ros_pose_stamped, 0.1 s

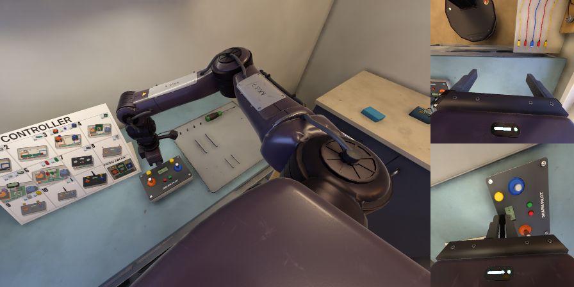R 521 -158 63, 0 0 -100, -92 39 0, 13. L 337 279 233, 0 0 -100, 24 97 0, 110. Base. Head -46 52. Camera 107 -54 650, 43 -45 -78, -72 -70 0
right_pose: {position: {x: 0.5214, y: -0.1579, z: 0.0625}, orientation: {x: 0.554, y: -0.833, z: 0.001, w: 0.000}}
right_gripper: {position: 0.0135}
left_pose: {position: {x: 0.3374, y: 0.2789, z: 0.2330}, orientation: {x: -0.122, y: -0.993, z: 0.000, w: 0.001}}
left_gripper: {position: 0.1100}
base: {forward: 0.0000, left: 0.0000, turn_left: 0.000}
head: {pan: -0.800, tilt: 0.900}

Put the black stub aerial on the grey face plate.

right_pose: {position: {x: 0.5212, y: -0.1563, z: 0.0610}, orientation: {x: 0.340, y: -0.940, z: 0.000, w: -0.003}}
right_gripper: {position: 0.0004}
left_pose: {position: {x: 0.3373, y: 0.2792, z: 0.2321}, orientation: {x: -0.122, y: -0.993, z: 0.000, w: 0.002}}
base: {forward: 0.0001, left: 0.0001, turn_left: 0.000}
